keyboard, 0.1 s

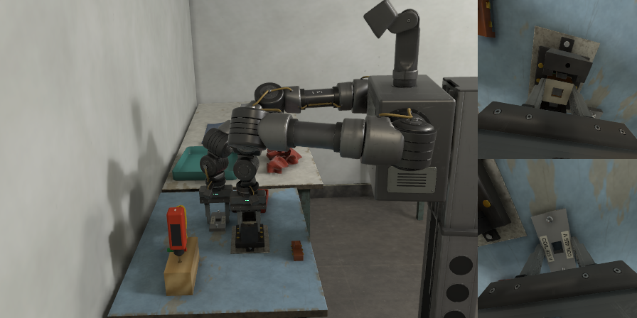R -106 735 1485, 0 100 0, -100 0 2, 53. L 0 708 1363, 0 100 0, -100 0 2, 43. Base. Camera 749, -2 33 94, 100 5 0

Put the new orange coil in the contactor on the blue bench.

R> x10 L> x10
